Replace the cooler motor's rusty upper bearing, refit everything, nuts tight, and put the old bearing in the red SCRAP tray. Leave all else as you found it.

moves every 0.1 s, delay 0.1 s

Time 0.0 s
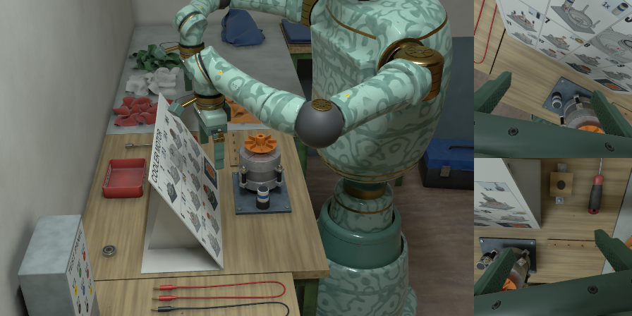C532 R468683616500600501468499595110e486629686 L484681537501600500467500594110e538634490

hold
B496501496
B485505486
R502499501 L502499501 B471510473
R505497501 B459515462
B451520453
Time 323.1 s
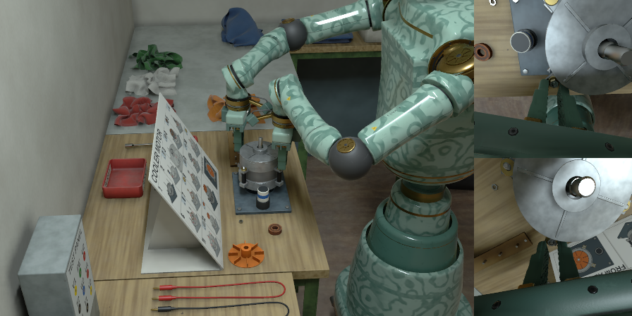C532 R499713597500600500480500402014e539652658 L528713573500600500519500598014e559665508

R501500501500520500500 L500500498500520500500
R502500502500536500500 L500500498500536500500e504509501
R502500503500550500500 L499500497499551501500
R503500502501557499497 L498500498499557501497e505511504
R503500502501555499500 L498500498499554500500
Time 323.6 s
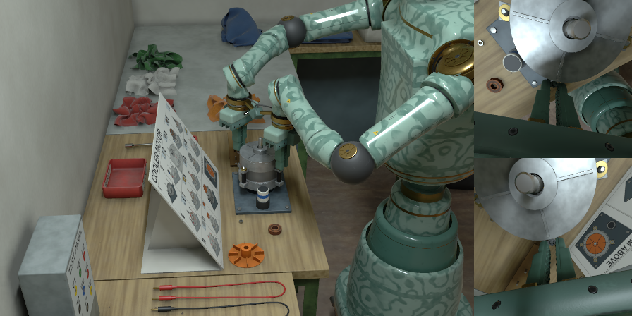C532 R500713598499600500426499433009e539650660 L528713572500600500574500567009e560668508

R502500501500533500500 L499500499500534500500
R501500500500511500500 L500500500
hold
hold
R500500499500491500505 L501500500500492500505
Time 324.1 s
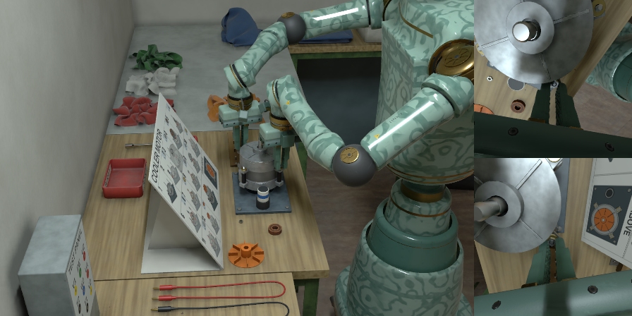C532 R500713599500600500405500468009e538648660 L527713571500600500595500532009e562670509

R500500499500481500500 L502500501500481500500
R499500499500464500500 L502500501500464500500e498496498
R498499499499449501500e500505497 L502499502500449500500
R498499498499443501500 L503499503501443499500
R499499498500446501500 L502499502501446499500
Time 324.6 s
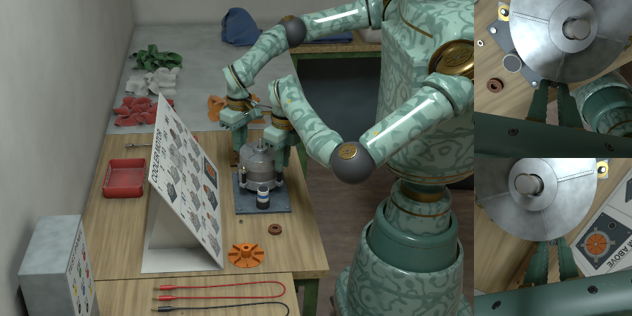C532 R500713598500600500443500418014e539650659 L528713572500600500558500582014e560668508

R500500498500467501500 L501500501500467500500
R500499499500489500500 L501500500500488500500
hold
hold
R500500500500509500493 L500499500500509500493e502504501
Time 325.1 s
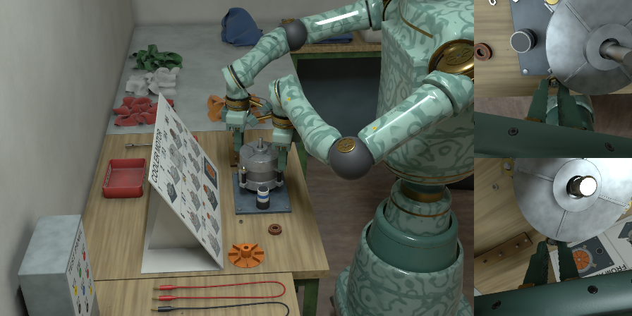C532 R499713597500600500480500402014e539652658 L529713573500600500519500598014e559665508

R500500501500520500500 L500499500500520500500
R502499502500536500500 L499499499500536501500
R502499502500550500500 L498499498500551501500e504510502
R503500502500557500497 L498499498499558501500
R503500501500554499500 L498499499499554501497e504511505
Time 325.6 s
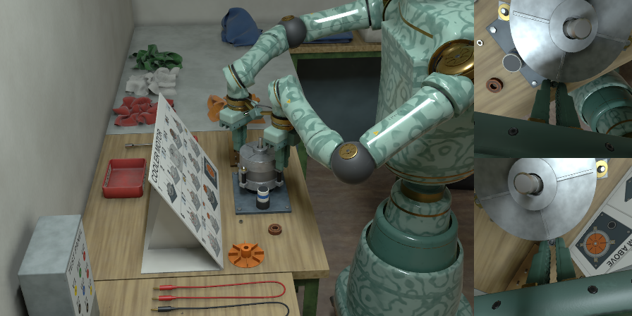C532 R500713598499600500426499433009e539650659 L528713572500600500574500567009e560668508

R502500501500534499500 L499499500500534500500
R501499500
L500499501500502500500
R500499499500500500500
hold
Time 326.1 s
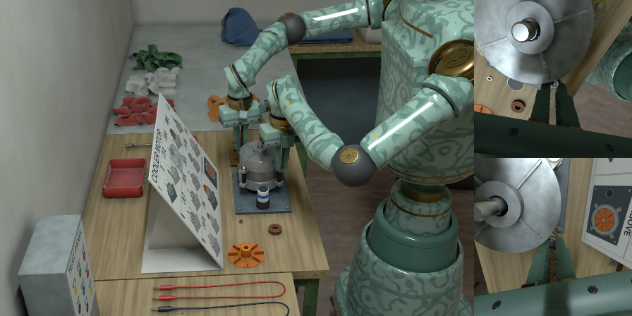C532 R500713599500600500405500468009e538648660 L527713571500600500595500531009e561671509

R500499499500498500505 L501499501501498500505
R500499499500491500500 L501499501501491500500
R499500499500481501500 L501499501500481500500
R499500499500464501500e501502499 L502500501500464500500
R498499499499449500500 L503500502500449500500
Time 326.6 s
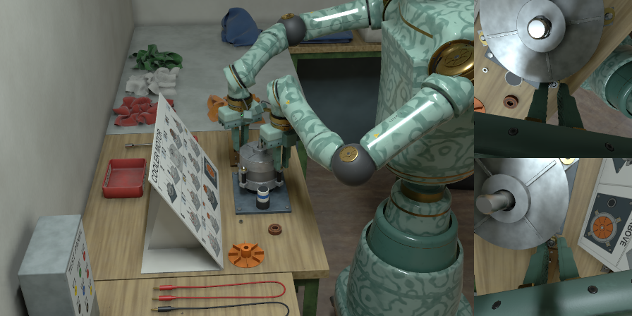C532 R500713598500600500414500449014e538649660 L528713572500600500586500552014e561670509

R498499498499443500500 L503499502500444500500e496491497
R499500498500446501500 L502499502501446500500
R500500498500467501500 L501500501501466499500
R500499499500489501500
R501500500500498500500 L501499501500499500500
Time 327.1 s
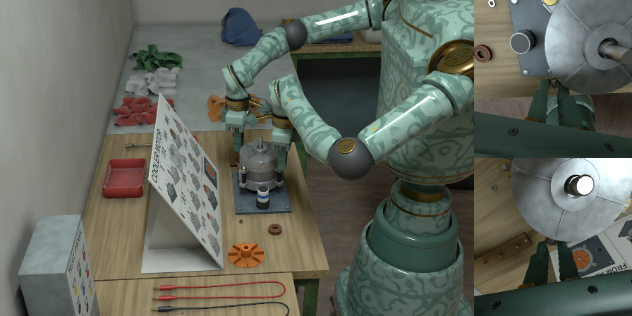C532 R499713597500600500480500402014e539652658 L528713573500600500520500598014e559665508

hold
hold
R500499500500509500493 L500500499500508500493
R501499501500520500500 L500500498500519500500
R502499502500536500500 L500499498500536500500e504508501
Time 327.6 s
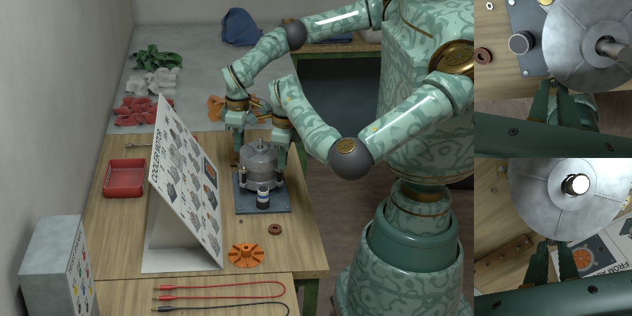C532 R499713597500600500471500404010e539652658 L528713573500600500529500596009e559665508

R502499502500551500500 L499499498500551501500
R503499502500557499500 L498499498500557501500
R503499501500554499497 L498499498499554501497e504510505
R502499500500533500500 L499499499499534501500
R501499500500512500500
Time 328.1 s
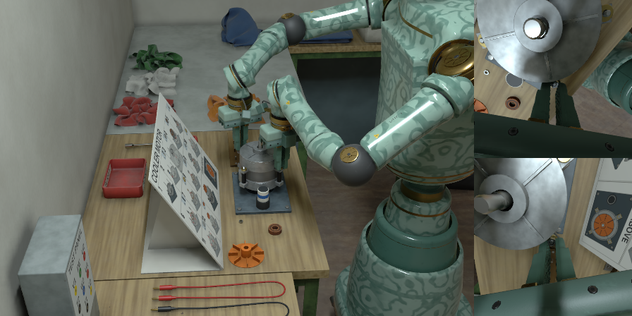C532 R500713599500600500407500464009e538649660 L527713571500600500593500536009e561670509

hold
hold
R500499499500491500505 L501499501500492500505
R499499499500480500500 L502499501500481499500
R499499499500463501500 L502500501501464499500
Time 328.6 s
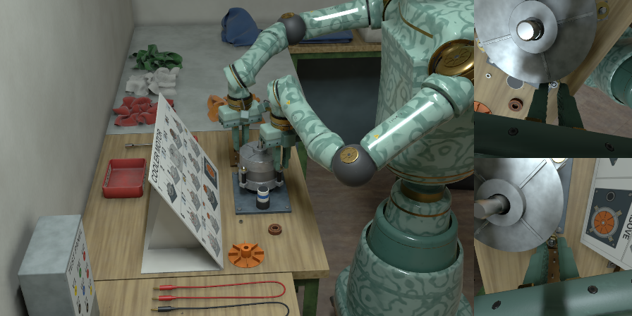C532 R500713598500600500408500460014e538648660 L528713572500600500592500540014e561670509

R498500498500449501500e501505497 L502500501501449500500e497493497
R498500498500443501500 L503500502500443500500
R499499498499446500500 L502499502500446500500
R500499499500466500500 L501499502500466500500
hold
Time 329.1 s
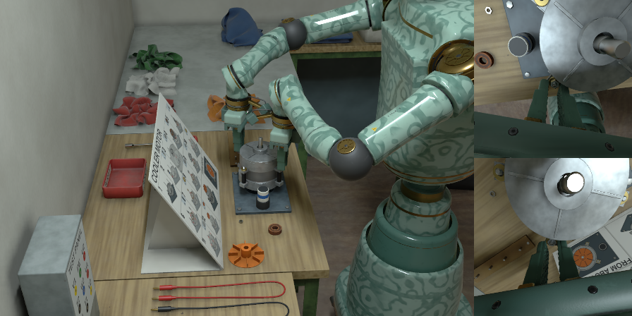C532 R499713597500600500476500403014e539652658 L528713573499600500524501597014e559665508

R500500499
L501499500501500500500
hold
hold
R501499501499508500493 L500500500500509500493e502504502
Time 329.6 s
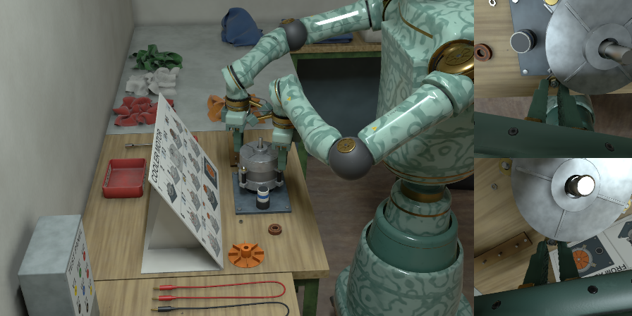C532 R499713597500600500480500402014e539652658 L528713573500600500520500598014e559665507

R502499502500519500500 L500500499499520500500
R502499502500536500500 L500500498499536500500
R503500502500551499500 L499500497500550500500e504511502
R504500502500557499497 L498500498500556500500
R504500501501554499500 L498499498500554501497e505511504
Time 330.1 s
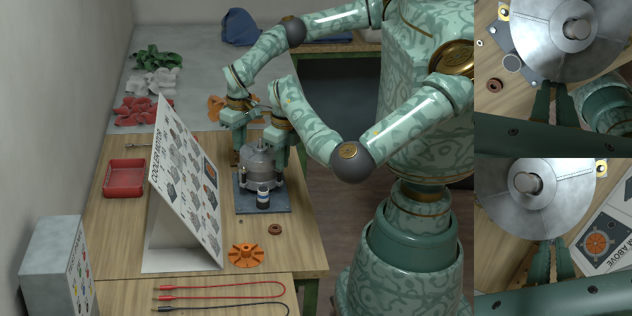C532 R500713598499600499426499433009e539650660 L528713572500600500574499567009e560668508

R503500500501533499500 L499499499500534501500
R501500500500511500500
hold
L501499500500500500500
hold
R501499499500499500505 L501499500500499500505
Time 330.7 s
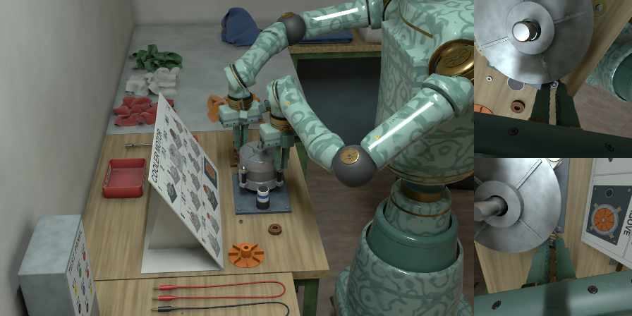C532 R500713599499600500405499468009e538648660 L527713571500600500595500532009e562671509

R500499499500492500500 L501499500500492500500
R499500499500481500500 L502500500500481500500
R499500499500464500500 L502500501500464500500
R498499499499449501500e501504498 L502499502500449499500e496491498
R498499498499443501500 L503499503500443499500
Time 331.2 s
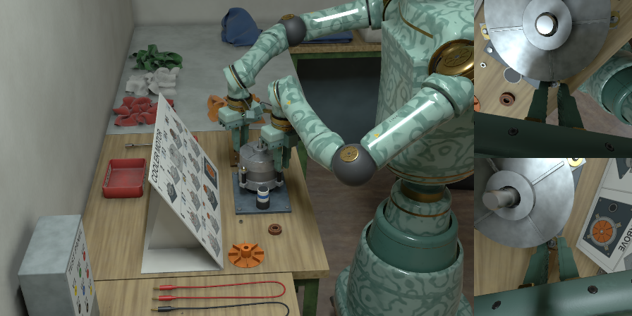C532 R500713598500600500419500441014e538650659 L528713572500600500581500559014e561669508

R499500498500446501500 L503500503500446500500
R500500499500466501500 L501500501500466500500
hold
R500499500500499500500
L501499500501500500500
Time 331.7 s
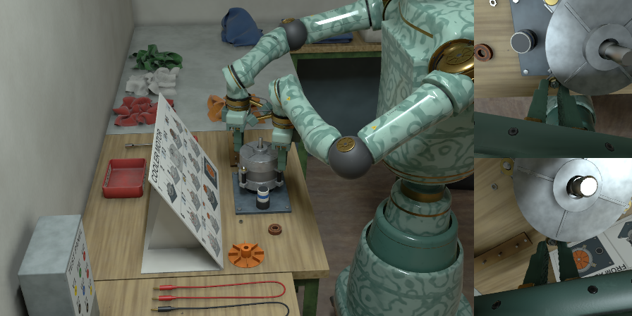C532 R499713597500600500480500402014e539652658 L528713573500600499520501598014e559664508

hold
R501500500
R501500500500501500493 L501500500500502500493
R501500500500508500500 L500500500499509500500
R501500501500519500500 L500500499499519500500e502506502
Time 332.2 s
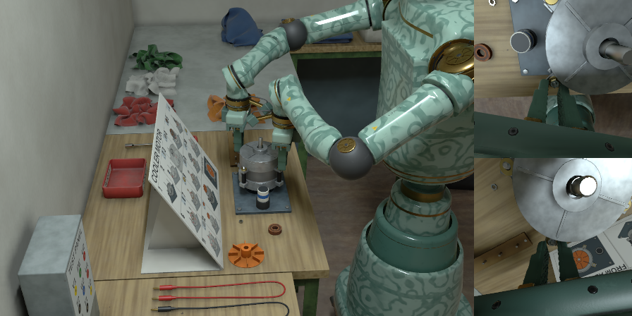C532 R499713597500600500479500402009e539652658 L529713573500600501521499598009e559665507

R502500502500536499500 L499500498500535500500
R503500502501550499497 L498500498500550501497
R503500502501556499500 L498500498500557501500e505512504
R503500501500554499500 L498500499500554500500
R503500500500534499500 L499500500500534500500
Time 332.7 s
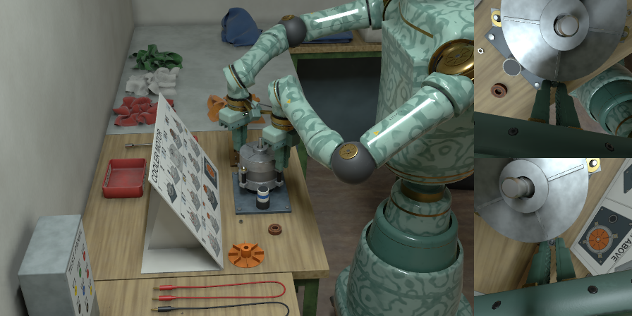C532 R500713598500600500419500441009e538649660 L528713572500600500581500558009e561669508

R501500500500511500500
hold
R501500499500500500500
L501500501500500500500
hold
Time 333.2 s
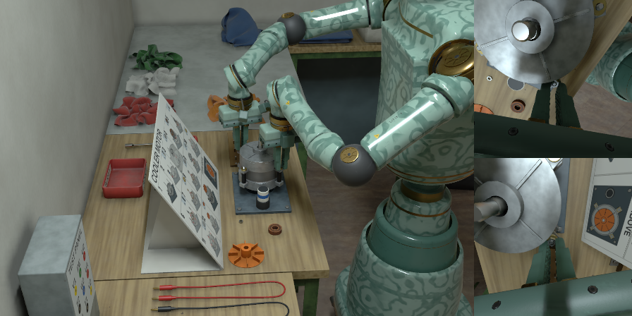C532 R500713599500600500405500469009e538648660 L527713571500600500595500532009e561670509

R501500499500498500505 L501500501500498500505
R500500499500491500500 L501500501500491500500
R499499500500481500500 L502500501500481500500
R498499500499464500500 L502499501500465500500e498496498
R498499498499449501500 L502499502501450500500
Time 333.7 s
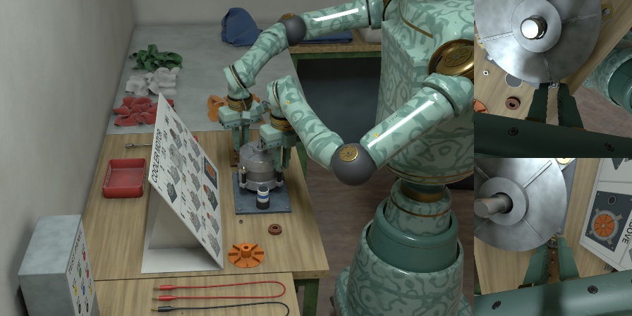C532 R500713598500600500411500455014e538649660 L528714572500600500589500545014e561669509

R499500497500443501500e501505496 L502500503501443500500
R499500497500446501500 L502499502500446500500
R499499499500467501500 L502499501500466500500
R500499500500489500500
hold
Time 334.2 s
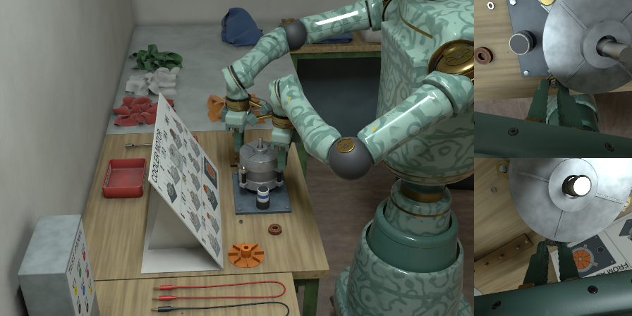C532 R499713597500600500479500402014e539652658 L528713573500600499521501598014e559665508

hold
R501500500500509500493 L500500500500508500493
R501499501500520500500 L500500499500519500500e503506502
R501499502500536500500 L499499498500536500500
R502499502500550500500 L498499498500551500500e505511503
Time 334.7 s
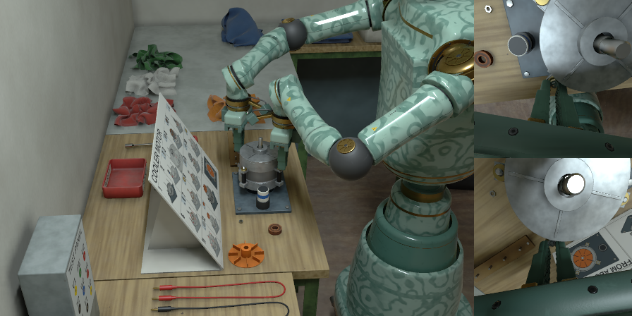C532 R499713597500600500466500406009e539652658 L528713573500600500534500594009e559666508

R503499502500557500497 L498499498500557500497
R503499502500554500500 L498499499500554501500
R502499501500533499500 L499499500500533501500
R501499500500511499500 L500499500500512500500
R500499500500502500500 L500499501500502500500
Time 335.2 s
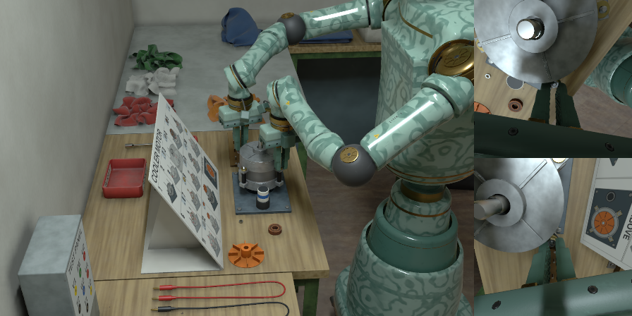C532 R500713598500600500406500467009e538648660 L527713571500600500594500533009e561670509

hold
R500499500500498500505 L501499501500498500505
R500499500500491500500 L501499501500491500500e501501501
R500499500500481500500 L501499501500481500500
R499500499500465501500 L502500501500464500500
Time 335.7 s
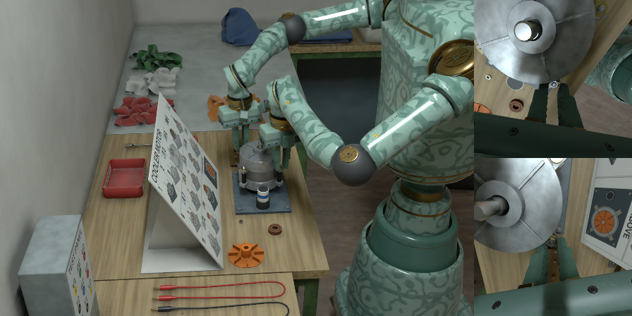C532 R500713598500600500407500463014e538648660 L527713572500600500593500537014e561670509

R498500498499450501500 L503500501500449500500
R498500498499443501500 L503500502500444500500e496492497
R499500498500445501500 L502500502501446500500
R500499498500466501500 L501499502501466499500
R500499499500489500500
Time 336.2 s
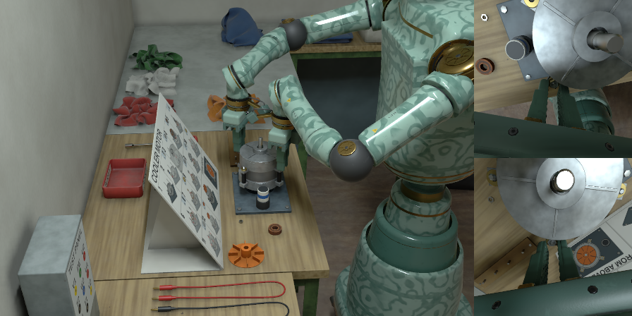C532 R499713598500600499461499408014e539653658 L528714572500600500539500592014e559666508

L501500500500499500500
L501500500
L501500500500500500500
R501500500500501500493 L501499500500501500493
R501500500500508500500 L500499500500508500500
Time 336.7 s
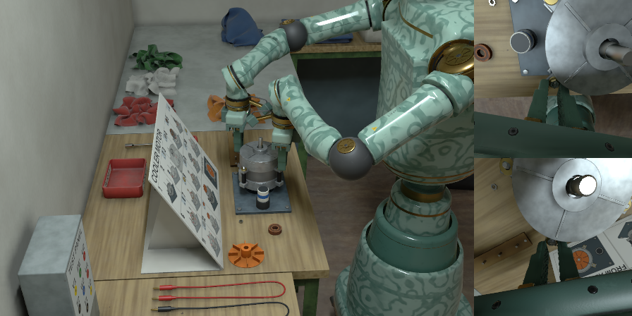C532 R499713597500600500480500402014e539653658 L528713573500600500520500598014e559665508

R501499501500519500500 L500499499500519500500
R502500502500536500500e498492503 L499499498500536501500e504508502
R503500502500550500497 L498499498500550501497
R503500502500556499500 L498499498500556501504e504511504
R503500501500554499500 L498499499499554501500
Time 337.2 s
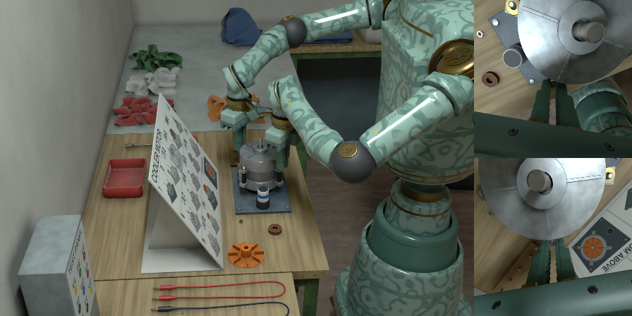C532 R500713598499600500434499425009e539650659 L528713572500600500566500575009e561668508

R503500500500534499500 L499499500500534501500
L500499501500512500500
hold
R501499499500500500500
hold
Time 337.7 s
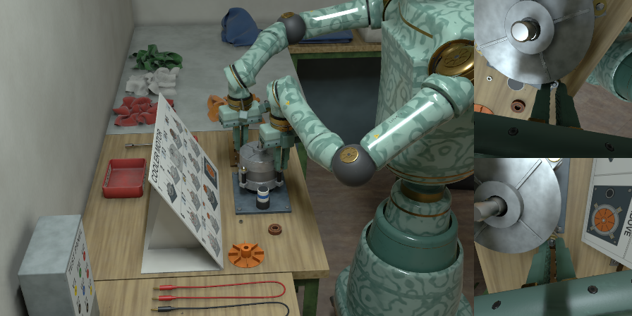C532 R500713599500600500405500468009e538648660 L527714571500600500595500532009e561670509

hold
R500500499500491500505 L501499501501491500510
R499499499500479500500 L502499501501480500505
R499499498500463500500 L502499501500464500500e498496499
R498500498499449501500 L502499502500449500500
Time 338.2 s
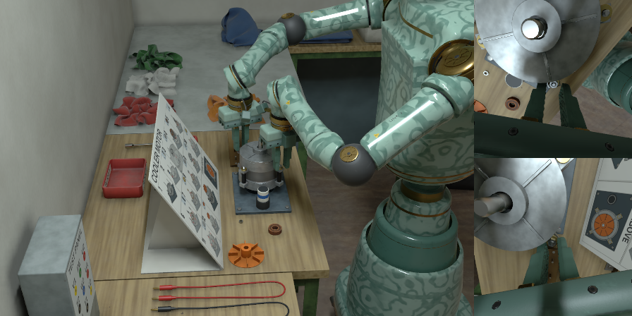C532 R500713598500600500411500455014e538649660 L528713572500600500589500545015e561669509

R498500498499443501500 L503500503500443499500
R499499498500446501500 L502500502500446499500e496491498
R499499498500467501500 L501500501501467500500
R500500499500488500500 L501499500501489500500
R501500500500498500500 L501499500500498500500
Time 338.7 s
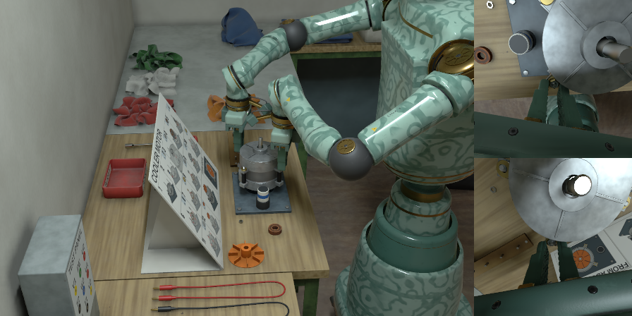C532 R499713597500600500479500402014e539653658 L528713573500600500521500598014e559666508

hold
hold
R500499501500509500493 L500500500500509500493
R501499502500520500500 L500500499500520500500
R501499502500536500500 L499499498500536500500
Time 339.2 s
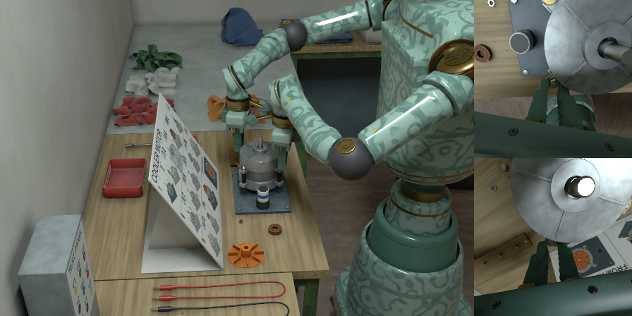C532 R499713597500600500475500403010e539653658 L528713573500600500525500597009e559666508

R502499502500551499500e497490503 L499499498500551501500e505510502
R503499502500557499497 L498499498500557501497
R503499502501554499500 L498499499500554501500e504510505
R502499501501533500500 L499499500500533501500
R501499500500512500500 L500499500500512500500
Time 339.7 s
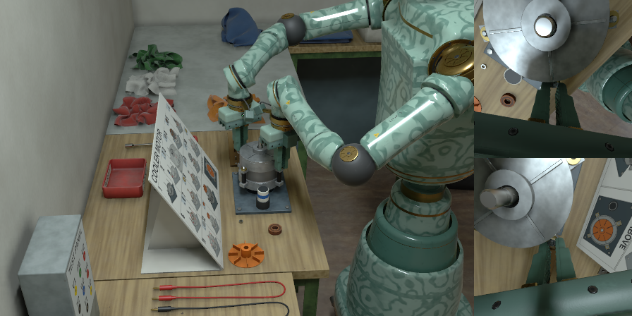C532 R500713598500600500409500459009e538648660 L527713571500600500591500541009e561670509

hold
hold
R500499500500491500505 L501499501500491501505
R499499499500480500500 L502499501500480500500
R499499499500464501500 L503500501500464499500e497495498
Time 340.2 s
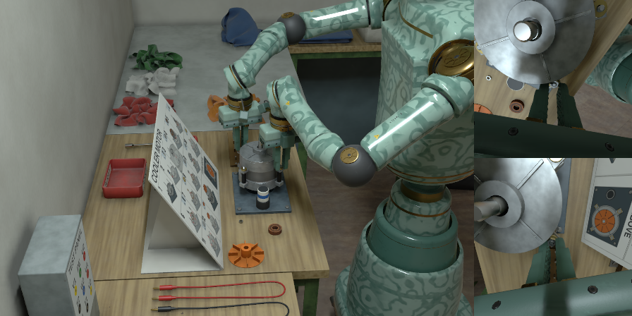C532 R500713598500600500407500464011e538648660 L527713572500600500593500536014e561670509

R498500499500449501500 L502500502500449500500
R498500498499443501500 L502500503500443500500
R499499497499446500500 L502499502501446500500e497491498
R500499498500467500500 L502499501501467499500
R501500499500489501500 L501499500500489499500
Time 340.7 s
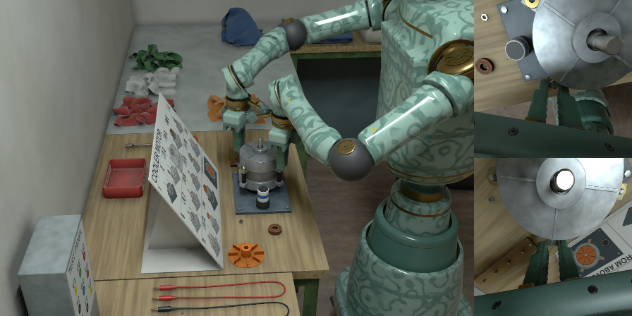C532 R499713597500600500471500404014e539652658 L528713573500600500529500596014e559666508

hold
hold
R500499501500509500493 L500500500500509501493
R500499501500520499500 L500500499500520501500
R501499502500536499500 L500500498500536500500
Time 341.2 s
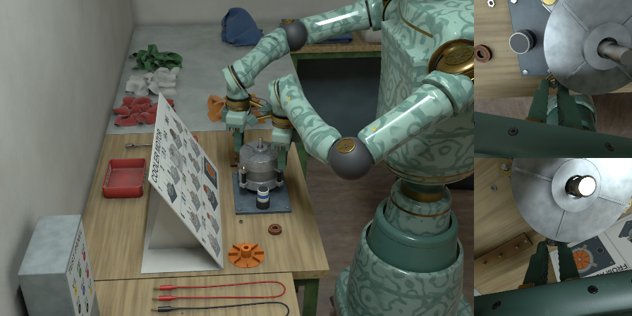C532 R499713597500600500475500403010e539652658 L528713573500600500525500597009e559665508

R502499502501551500500 L499500498500551500500e505511502
R503499502501557500497 L498500498499557501497
R503499501500554500500e497490504 L498500499499554501500e504511505
R502499501500533499500 L499500500500533500500
R501499500500512499500 L500500500500512500500
